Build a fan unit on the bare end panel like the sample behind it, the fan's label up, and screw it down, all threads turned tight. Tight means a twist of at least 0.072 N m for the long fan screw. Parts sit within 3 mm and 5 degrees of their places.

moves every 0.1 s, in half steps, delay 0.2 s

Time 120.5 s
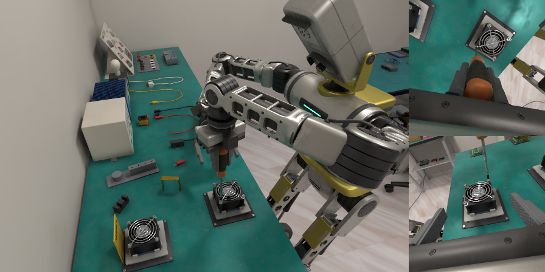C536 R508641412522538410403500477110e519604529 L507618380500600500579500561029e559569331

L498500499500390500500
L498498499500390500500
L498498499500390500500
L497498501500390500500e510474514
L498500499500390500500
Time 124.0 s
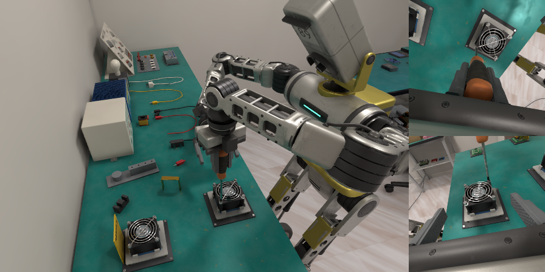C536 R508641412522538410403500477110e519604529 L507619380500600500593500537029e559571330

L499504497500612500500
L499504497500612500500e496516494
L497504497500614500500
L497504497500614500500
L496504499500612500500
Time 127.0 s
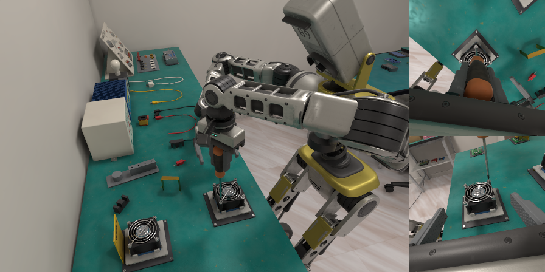C536 R508641412522538410403500477110e519604529 L506618380500600500420500559029e563558336

L501500498500390500500
L501498498500398500500e511472523
L499498497500436500500
L500498500500476500500
L500500500
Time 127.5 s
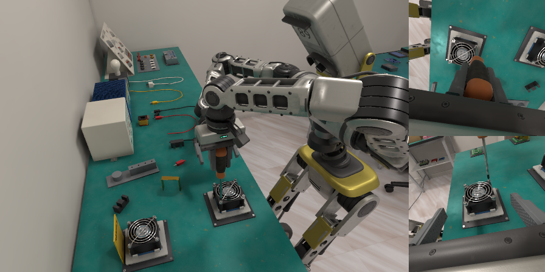C536 R508641412522538410403500477110e519604529 L506618380500600500404500473029e566552341

hold
L500502500
L500508500
L500514500500508500500
L500512500500542500500
L499506502500582500500
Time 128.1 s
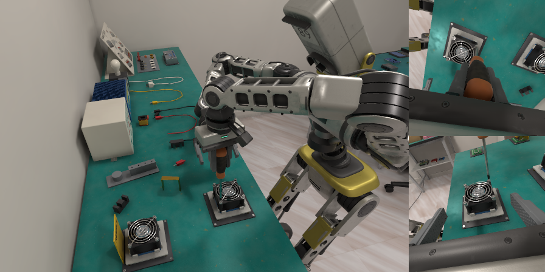C536 R508641412522538410403500477110e519604529 L506618380500600500407500463029e566551342

L499504502500602500500
L499504502500606500500
L500504500502606501500
L500504500502606501500
L502504501500606500500e494520485
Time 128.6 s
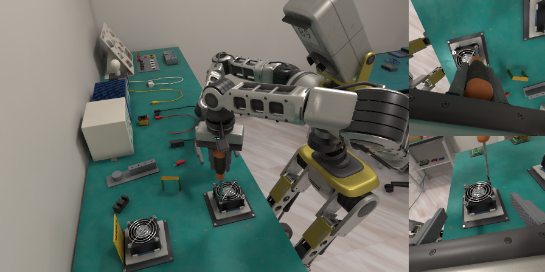C536 R508641413522538410403500477110e519604529 L506619380500600499405501532029e563556338

L502504501500606500500
L502504501500606500500
L500504500500606500500
L500504500500606500500
L501504498502604501500e496520488
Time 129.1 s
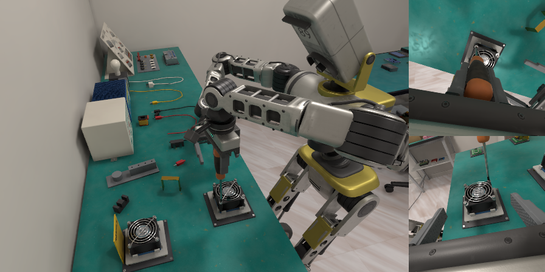C536 R508641413522538410403500477110e519604529 L506619380500600500474500596029e561562334

L501504498502604501500
L503504499500606500500
L501504498500608500500
L501506498500606500500
L501506498500606500500e496518492
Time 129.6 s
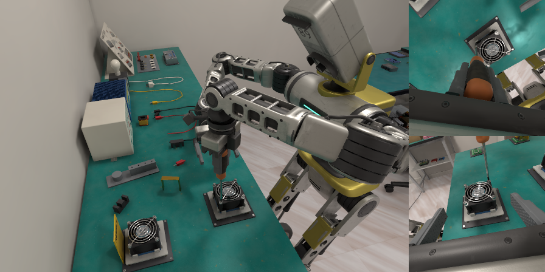C536 R508641412522538410403500477110e519604529 L507620380500600500565500576029e559568331

L499506497500606500500
L499506497500606500500
L499506497500606500500
L499506497500606500500
L497506497500606500500e495516496
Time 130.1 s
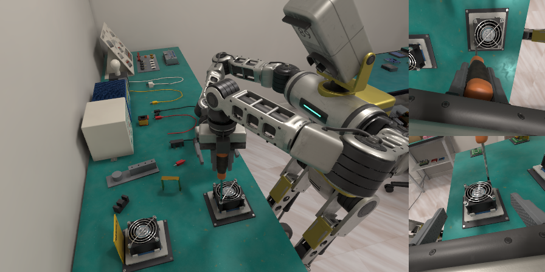C536 R508641413522538410403500477110e519604529 L507620380500600500599500488029e558573330

L497506497500606500500
L496506499500602500500
L498506499500580500500
L498506499500552500500
L498506499500528500500
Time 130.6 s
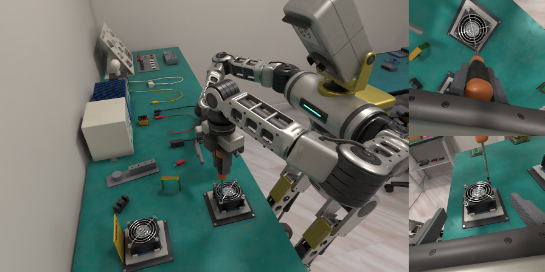C536 R508641413522538410403500477110e519604529 L507620379500600500548500412029e556578329

hold
hold
L500490500500496500500
L503476503500486500500
L513476519500474500500e503476509
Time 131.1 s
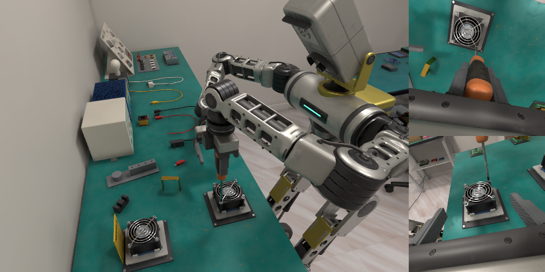C536 R508641413522538410403500477110e519604529 L506620379500600500526500404029e556579329

L522490535500466500500
L529498547500462500500
L532500555500460500500
L536500558500462500500
L536500558500462500500
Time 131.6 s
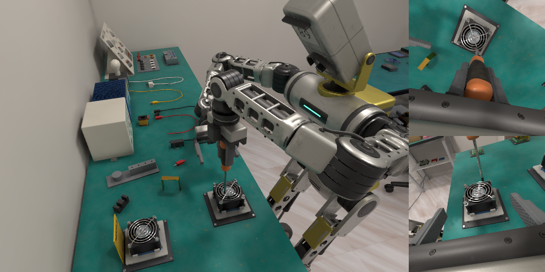C536 R508641412522538410403500477110e519604529 L510616386500600500549500413029e556575331

L531498552500460500500
L526500542501456498500
L515500524503434499500e504476512
L506500508502410501500
L502500501500398500500
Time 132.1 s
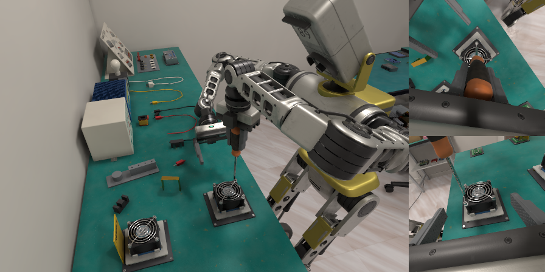C536 R508641413522538410403500477110e519604529 L519616400500600500578500437029e554570338

L500500500500396500500
L499498502500394500500
L499500502500394500500e517468512
L499500502500396500500
L499500502499396502500
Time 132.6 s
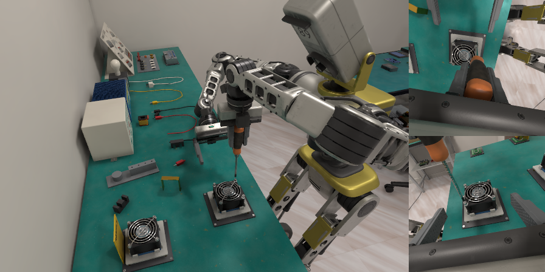C536 R508641412522538410403500477110e519604528 L520616401500600500597500524029e557563339

L497500501499396502500
L497500501500396500500
L498500499500396500500e517468518
L498500499500394500500
L500498500500394500500
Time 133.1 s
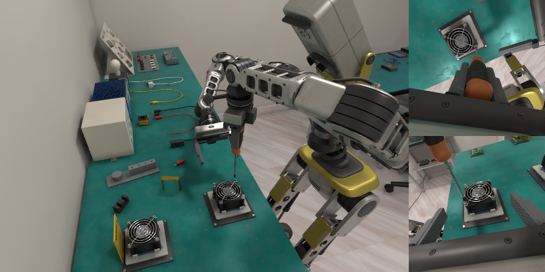C536 R508641412522538410403500477110e519604529 L519616402500600500535500594029e561555343

L498500499500396500500
L498500499500396500500e520470528
L498500499500396500500
L498498499500396500500
L499500497500396500500
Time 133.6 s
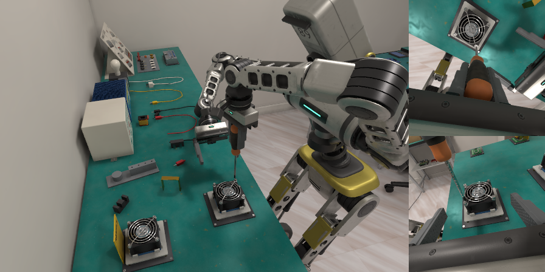C536 R508641412522538410403500477110e519604529 L519617402500600500441500581029e566547349

L499500497500396500500
L499500497500402500500
L500500500500438500500
L500500500
hold
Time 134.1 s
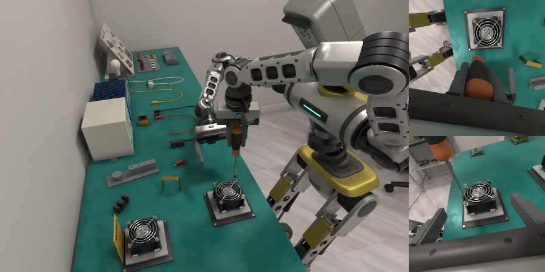C536 R508641412522538410403500477110e519604529 L519617401500600500400500498029e572540357

L500498500500500500500
L500498500
L500500500
L502504501
L504508501
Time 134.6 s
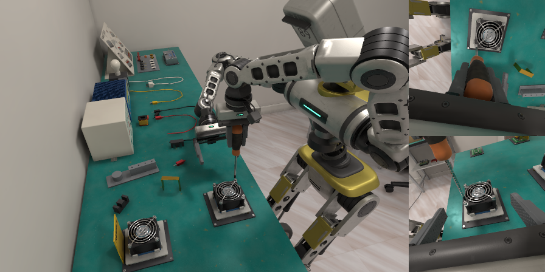C536 R508641412522538410403500477110e519604529 L519616401500600500401500488029e572540358

L504512501
L502514501500508500500
L499508502500546500500
L500508500500588500500e483520475
L500508500500608500500
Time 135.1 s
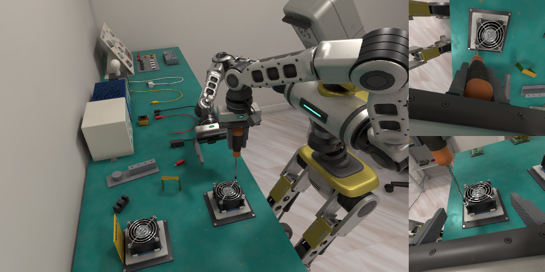C536 R508641413522538410403500477110e519604529 L519618402500600500400500495029e572540357

L502508501500612500500
L502506501500612500500
L503506499500612500500
L501506498500612500500
L501506498501614498500
